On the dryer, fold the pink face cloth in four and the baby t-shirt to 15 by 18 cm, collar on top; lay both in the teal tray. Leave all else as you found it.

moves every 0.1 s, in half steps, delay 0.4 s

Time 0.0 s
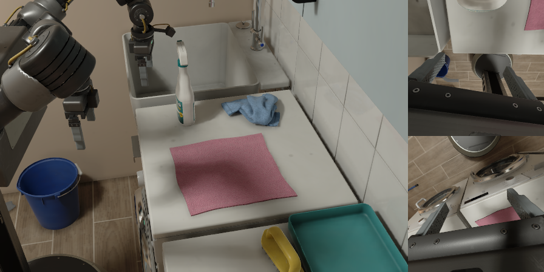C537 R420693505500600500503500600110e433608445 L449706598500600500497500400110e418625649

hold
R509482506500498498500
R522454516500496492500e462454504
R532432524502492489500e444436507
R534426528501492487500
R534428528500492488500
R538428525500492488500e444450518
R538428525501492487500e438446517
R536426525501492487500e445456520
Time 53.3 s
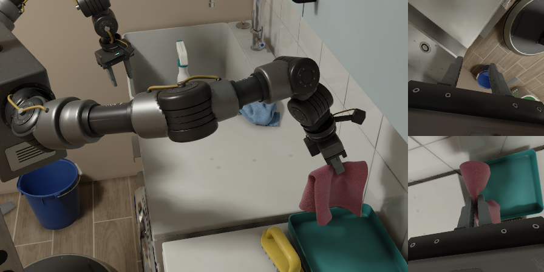C537 R575700473541591507517500401009e488637446 L427716606511599508419514443048e385619645

hold
hold
hold
hold
R498500502
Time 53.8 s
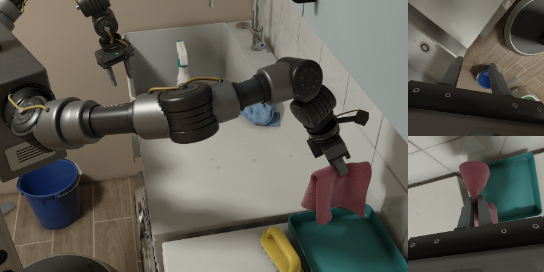C537 R576700472542590507517500401009e489638447 L427716606511599508419514443048e385619645

hold
hold
hold
hold
hold
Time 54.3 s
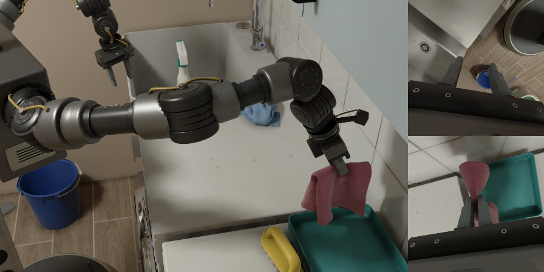C537 R576700473542590507517500401009e489638447 L427716606511599508419514443048e385619645

hold
hold
hold
hold
hold
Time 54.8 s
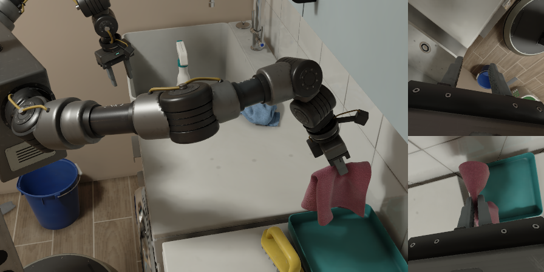C537 R576700473542590507517500401009e489638447 L427716606511599508419514443048e385619645

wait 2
R502510500
R506522499
R507534496498502502500
R507538494
R507540493500500500500
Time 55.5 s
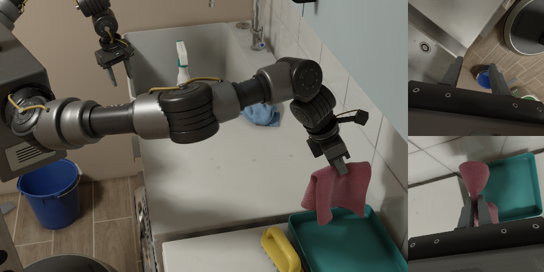C537 R576700473542590507517500401009e489638447 L427716606511599508419514443048e385619645

R506540491502500500500
R503538485e503532487
R502538479504500501500
R503536475506500501500
R505534474506500501500
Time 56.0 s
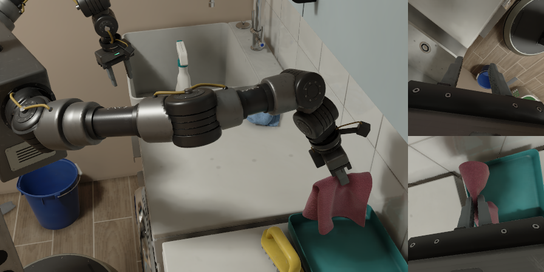C537 R578708472541591507516500401009e491643448 L427716607511599508419514443048e385619645

R505532474504500499500
R503532473506500501500
R504530471506502501500
R504530469506502501500
R504528471506500501500
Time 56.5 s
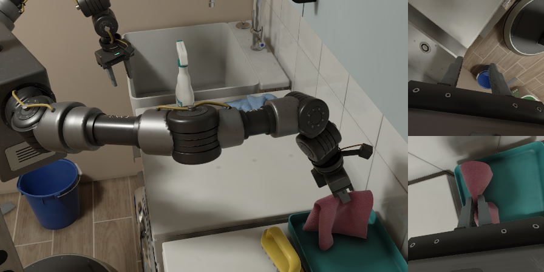C537 R579718466540591511516504401009e491650444 L427716606511599508419514443048e385619645

R504528471506500501500
R506528468506500501500
R506528468506500501500
R504528469506500501500
R504528469506500501500
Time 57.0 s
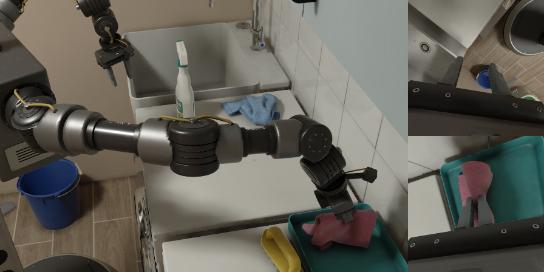C537 R580727459540591515516510402009e491655442 L427716606511599508419514443048e385619645

R506528468506500501500
R506528468506500501500
R506526468506500501500
R505526466506502501500
R505524464506502501500
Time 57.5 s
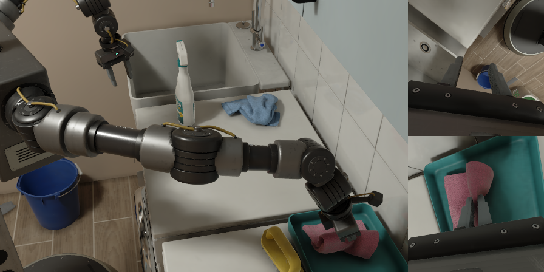C537 R581734451539590520516515402009e491661442 L427716606511599508419514443048e385619645

R505522466506500499500
R505518473504500499500
R504512479
R502506489502500500500
hold
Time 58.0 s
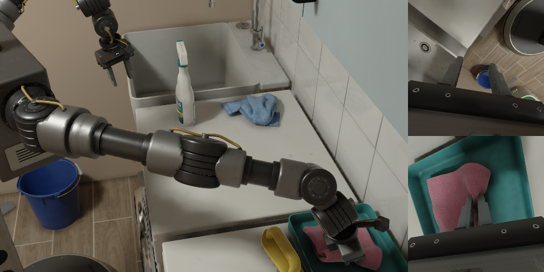C537 R582741442538589525515520403009e493670448 L427716606511599508419514443048e385619645

hold
hold
R498500498500500502513
R500498498
R502498498500498500528
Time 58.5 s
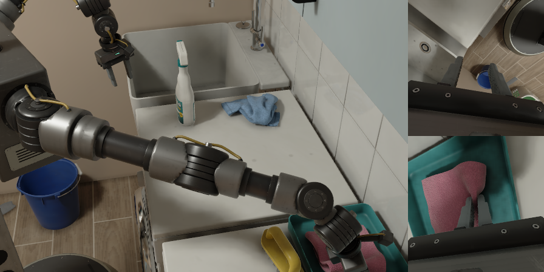C537 R583744438538588527515522404009e494676449 L427716606511599508419514443048e385619645

R501496496
R500494492502500500513
R500480488e500486488
R499468486500500498500e499470484
R496456493493500497500e500448488
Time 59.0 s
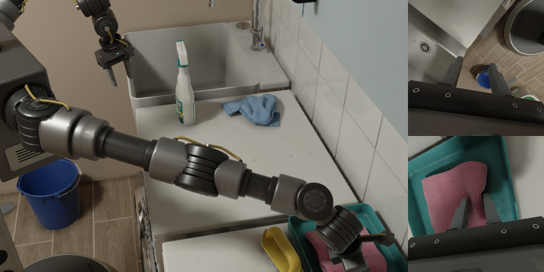C537 R583744437538589527516522404034e493677450 L427716606511599508419514443048e385619645

R492450502489500498504
R489446508485500499500
R488448509485500499503
R486450521487500499500
R482450532490500500503
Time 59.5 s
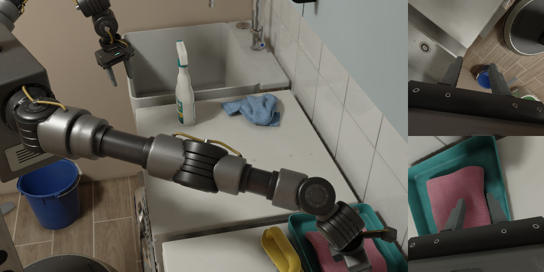C537 R583737435539589525516520403044e493672447 L427716606511599508419514443048e385620645

R481450539492498500500
R482450541492500500500
R482452542492500500500
R484452542492500500505
R484452540492500500500e496480499
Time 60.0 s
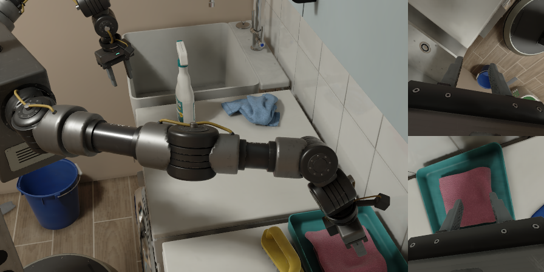C537 R580724440540590515516509402050e490656440 L427716606511599508419514443048e385619645

R485454538494500499500
R490472522496500499500
hold
hold
R500502500
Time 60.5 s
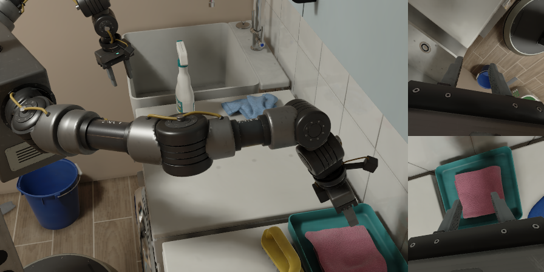C537 R576711450541591508516502401055e487648435 L427716606511599508419514443048e385619645

R499500504
R493498524500498500500
R487498548500494500500
R482500573502492498500
R478500590502492498500
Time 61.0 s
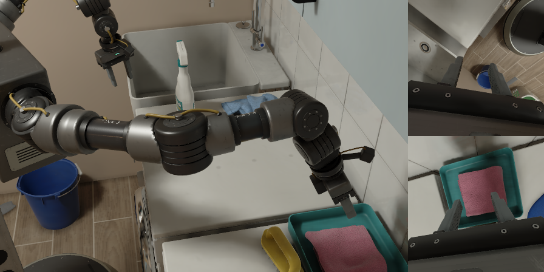C537 R575709452542591507516500401055e486647435 L427716606511599508419514443048e385619645

R477500595502492498500
R476498599502490498500
R476500599502490498500
R475500597502490498500
R477500597502490498500e511486534
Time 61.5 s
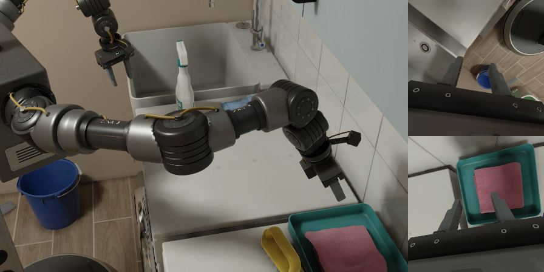C537 R571709468542590510521500402055e486647436 L427716606511599508419514443048e385619645

R477498595502490498500
R475498597502490498500
R475500597502490500500
R475500597502490500500
R477500597502490498500
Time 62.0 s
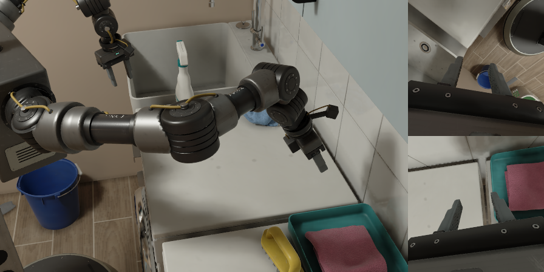C537 R565709494544589514530500405055e489646443 L427716606511599508419514443048e385619645

R477498595502490498500
R475498597502490498500
R475498597502490498500
R475500597502490498500e505488562
R477500597502490498500e503490565
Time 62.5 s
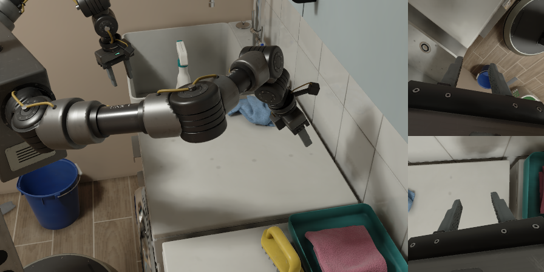C537 R559709519544588519538501407055e493643455 L427716606511599508419514443048e385619645

R477498595502490498500
R475500595502490498500
R475498597501490496500
R477500595501490496500
R477498595502490498500
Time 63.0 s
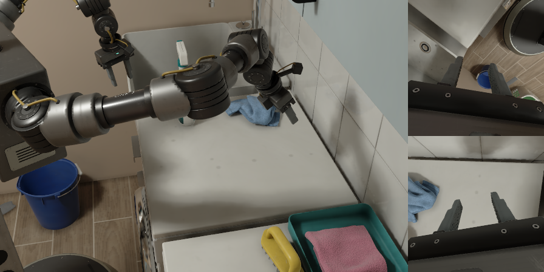C537 R553708544544587524546501411055e495641472 L427716606511599508419514443048e385619645

R475498597502490498500
R475500597502490498500
R475500595502490498500
R476498593504492497500
R479498576502492498500
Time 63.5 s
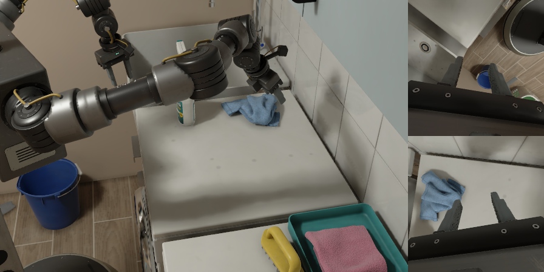C537 R547708569543586528554501416055e495642491 L427716606511599508419514443048e385619645

R485500554502494498500
R494498528
R498500511
hold
hold
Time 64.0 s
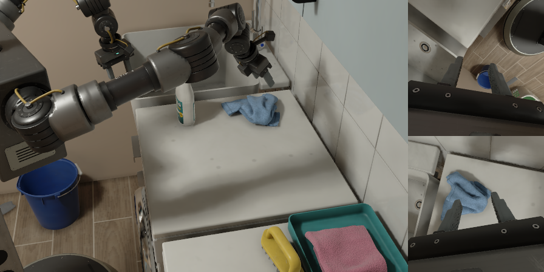C537 R542708592542585533560500420055e490643511 L427716607511599508419514443048e385619645

hold
hold
R496502503500492500500
R495504505500484500500
R492508510500476500500
R488512513500470498497
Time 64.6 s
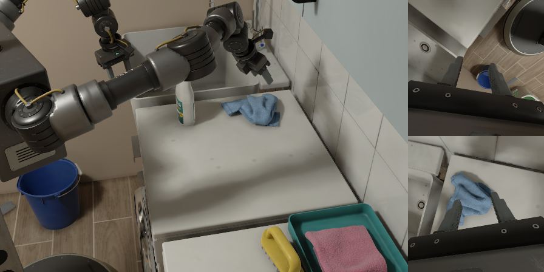C537 R541708594543584533561501421055e489644514 L427716606511599508419514443048e385619645

R485516515500468498500
R483518518500468500500
R482520520500468500500e502506498
R482520520500468500500
R480520521500468500500
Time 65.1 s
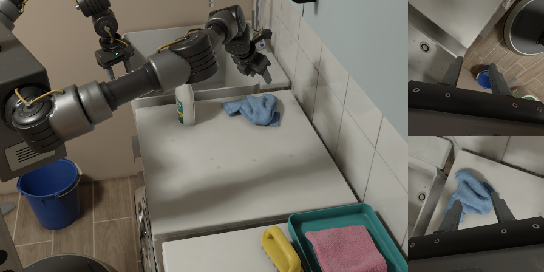C537 R539710596537584540573500431055e490645512 L427716606511599508419514443048e385619645

R480522521500468500497
R480524521502470500500
R478528521500468500500
R476530521500468500500
R475530526500468500500
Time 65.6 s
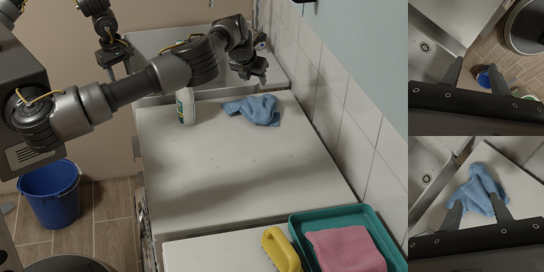C537 R535715601525584548589500455052e490647512 L427716606511599508419514443048e385619645

R473536526500468500500
R471538528500470500497
R469540529500470500500
R469540527500470500500
R474534524500474500500
